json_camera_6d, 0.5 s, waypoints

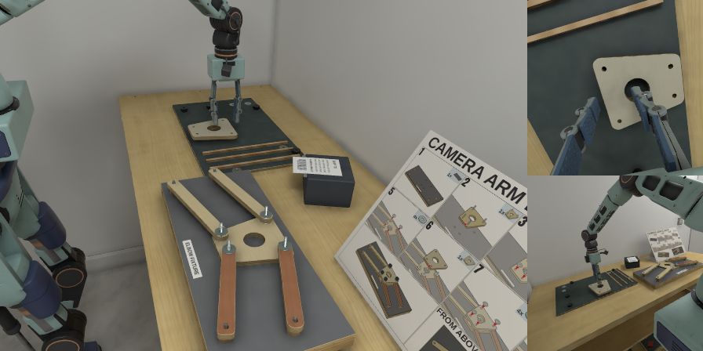R -116 -181 1169, -6 85 53, -93 15 -33, 53. Base. Camera 541, 5 -84 -53
{"arm": {"position": [-0.116, -0.181, 1.169], "rotation": [0.360, 0.514, -0.779, -0.931, 0.148, -0.333], "gripper": 0.053}, "base": [0.000, 0.000, 0.000]}

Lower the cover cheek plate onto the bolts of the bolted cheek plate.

{"arm": {"position": [-0.116, -0.161, 1.183], "rotation": [0.360, 0.514, -0.779, -0.931, 0.148, -0.333], "gripper": 0.053}, "base": [0.000, 0.000, 0.000]}
